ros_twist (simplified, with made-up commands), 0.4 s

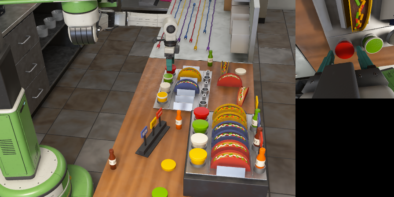R 707 334 885, 0 0 -100, -22 -98 0, 68. Base. Camera 595 -1459 1917, -1 82 -57, 100 -2 -4

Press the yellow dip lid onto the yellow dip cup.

twist: {linear: {x: -0.012, y: -0.143, z: 0.092}, angular: {x: 0.00, y: 0.00, z: 0.03}}
gripper: {position: 0.068}
cmd_vel: {linear: {x: 0.000, y: 0.000}, angular: {z: 0.000}}
